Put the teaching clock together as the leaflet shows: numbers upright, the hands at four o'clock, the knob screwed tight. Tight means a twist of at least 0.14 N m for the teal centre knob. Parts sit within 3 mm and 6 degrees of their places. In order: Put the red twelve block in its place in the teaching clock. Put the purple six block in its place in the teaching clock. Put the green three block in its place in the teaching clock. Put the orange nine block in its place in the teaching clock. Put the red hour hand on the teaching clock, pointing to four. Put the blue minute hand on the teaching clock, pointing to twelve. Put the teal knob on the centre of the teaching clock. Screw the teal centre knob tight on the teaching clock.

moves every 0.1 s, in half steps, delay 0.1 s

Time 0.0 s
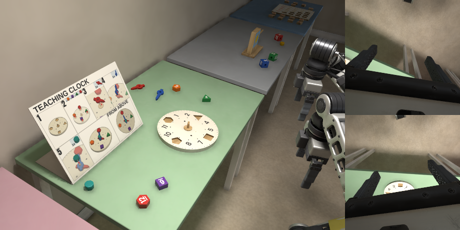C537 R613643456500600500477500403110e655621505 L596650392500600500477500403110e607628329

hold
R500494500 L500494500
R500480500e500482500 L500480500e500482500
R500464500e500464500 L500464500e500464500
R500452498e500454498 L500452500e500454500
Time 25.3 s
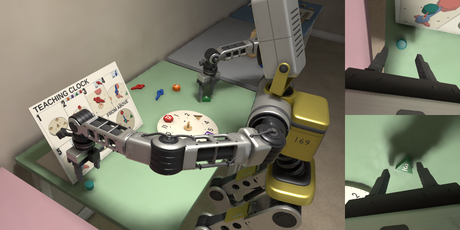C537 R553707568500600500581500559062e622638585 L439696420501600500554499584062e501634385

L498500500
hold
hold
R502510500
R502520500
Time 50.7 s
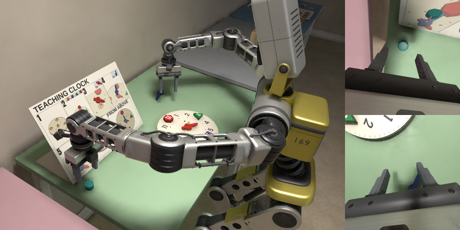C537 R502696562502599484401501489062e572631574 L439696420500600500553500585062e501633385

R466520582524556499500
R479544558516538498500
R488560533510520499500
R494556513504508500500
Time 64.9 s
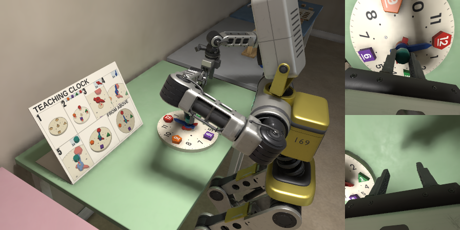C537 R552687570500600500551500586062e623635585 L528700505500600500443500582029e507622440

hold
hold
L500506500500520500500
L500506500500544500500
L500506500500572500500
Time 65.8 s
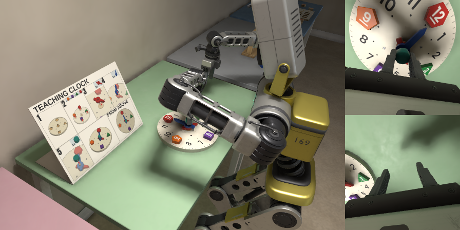C537 R552687570500600500551500586062e623635585 L528700505500600500522500598029e506626439

L500506500500612500500
L500506500500612500500
L500506500500612500500
L500506500500612500500e498510500
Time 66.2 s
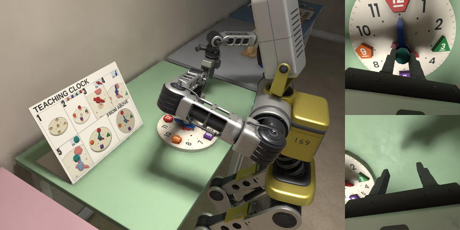C537 R552687570500600500551500586062e623635585 L528700505500600500581500558029e505629439

L500506500500612500500
L500506500500612500500
L500506500500612500500
L500506500500612500500
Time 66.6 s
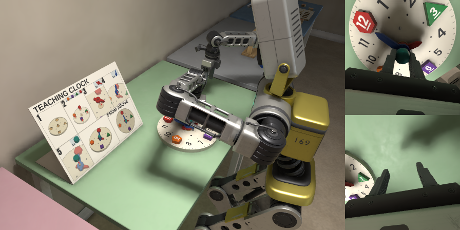C537 R552687570500600500551500586062e623635585 L528700505500600500595500469029e504631438

L500506500500612500500
L500506500500612500500
L500506500500612500500
L500506500500612500500
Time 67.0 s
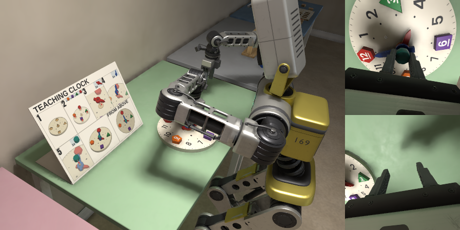C537 R552687570500600500551500586062e623635585 L528700505500600500550500414029e504633438

L500506500500612500500
L500506500500612500500
L500506500500612500500
L500506500500610500500e500500500
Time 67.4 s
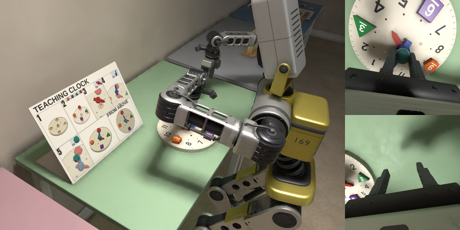C537 R552687570500600500551500586062e623635585 L528700505500600500470500405029e504635438

L500506500500602500500
L500506500500578500500
L500506500500550500500
L500506500500526500500
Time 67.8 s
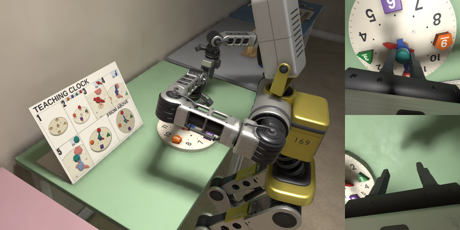C537 R552687570500600500551500586062e623635585 L528701505500600500412500452029e504635438

hold
hold
L500506500500500500514
hold
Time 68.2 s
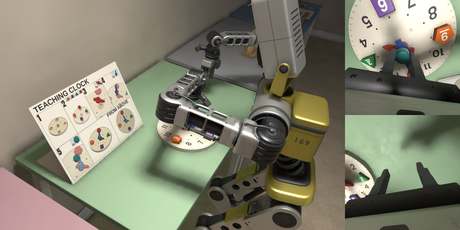C537 R553687570500600500551500586062e623635585 L528701505500600500409500458029e504635438

hold
L500498500
L500498500500498500500
L498498500500482500500
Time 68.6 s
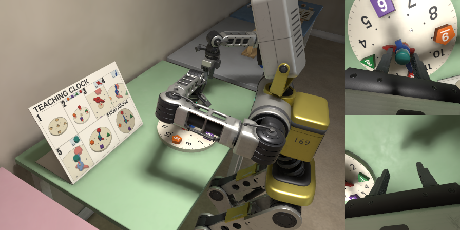C537 R552687570500600500551500586062e623635585 L528701505500600500409500458043e504636438

L498500500500460500500
L500500500500430500500
L500500500500406500500
L500500500500396500500
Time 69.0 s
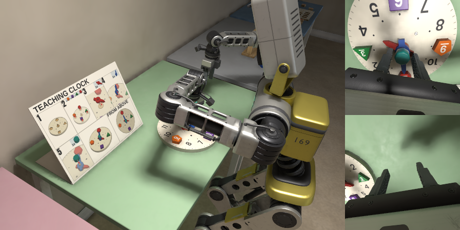C537 R552687570500600500551500586062e623635585 L528701505500600500433500426043e504635438

L500500500500394500500
L500500500500394500500
L500500500500394500500
L502500500500394500500
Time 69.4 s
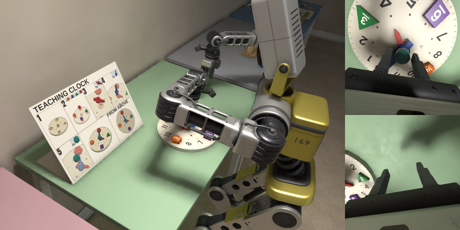C537 R552687570500600500551500586062e623635585 L528701505500600500516500401043e504634438

L502500500500392500500
L500500500500392500500e503486504
L500498500500394500500
L500498500500394500500
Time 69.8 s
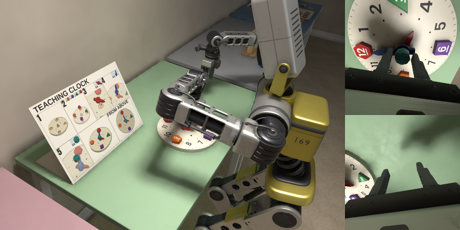C537 R552687570500600500551500586062e623635585 L528701505500600500576500436043e504633438

L500500500500394500500
L500500500500392500500
L500500500500392500500
L500500500500394500500
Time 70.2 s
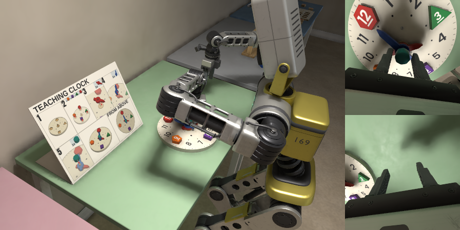C537 R552687570500600500551500586062e623634585 L528701505500600500598500521043e505630438

L500500500500394500500
L500500500500392500500
L500498500500392500500e506480503
L500498500500394500500
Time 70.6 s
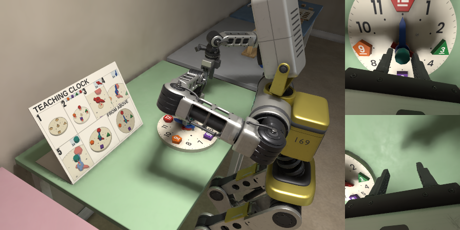C537 R552687570500600500551500586062e623635585 L528701505500600500552500585043e505627439

L500500500500394500500
R500500500 L500500500500396500500
L500500500498404500500
L500500500498428500500
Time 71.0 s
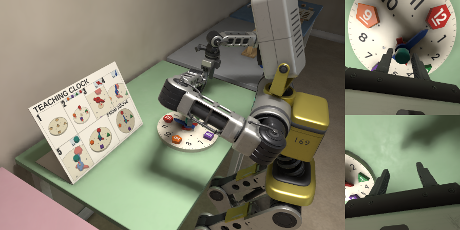C537 R552687570500600500551500586062e623635585 L528701505500600500487500599043e506625439

L500500500500454500482
L500500500500478500500
hold
hold
